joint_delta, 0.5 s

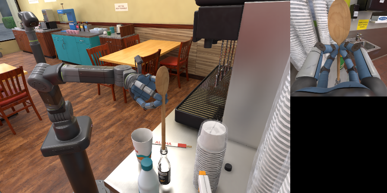R joints -94 -29 -109 83 59 -50 50, 512 -513 373, 40 -92 2, -65 -30 -70, 6, tips 0 -11 144, 13 2 145, 4 11 145, -11 -2 144. Camera 410 -949 633, 11 87 -49, 99 -16 -6

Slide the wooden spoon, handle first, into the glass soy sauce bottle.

R501499500509492497510494t501507496i486495492m497485492r512506493
